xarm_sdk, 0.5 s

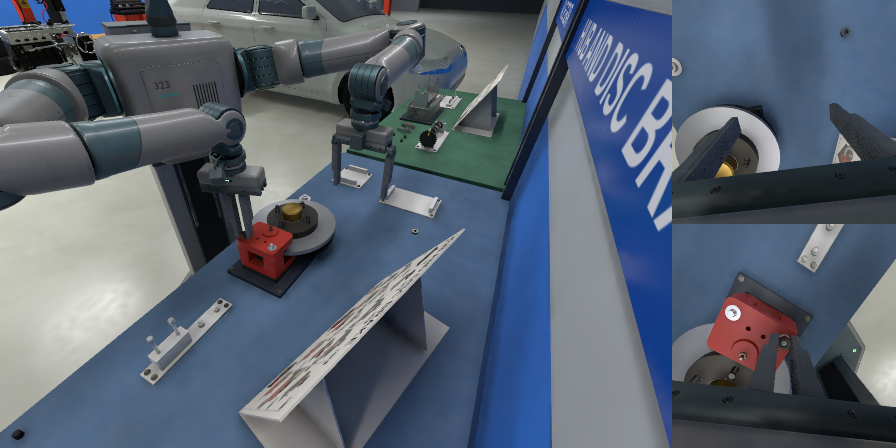R 429 -33 132, 1 0 -100, -70 -71 0, 16. L 500 271 179, 0 0 -100, 92 39 0, 126. Base. Camera 1006 -225 607, -60 50 -62, 62 78 2
right.set_servo_cartesian([428.5, -32.8, 131.7, -179.8, -0.3, -44.8])
right.set_gripper_position(107)
left.set_servo_cartesian([500.2, 271.5, 179.4, -179.9, 0.0, 112.8])
left.set_gripper_position(835)
base.move(0.0, 0.0, 0.0)

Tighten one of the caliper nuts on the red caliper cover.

right.set_servo_cartesian([428.2, -32.6, 131.9, -179.8, -0.3, -47.5])
right.set_gripper_position(1)
left.set_servo_cartesian([499.9, 271.3, 179.6, -180.0, -0.1, 112.8])
base.move(-0.1, 0.1, 0.0)
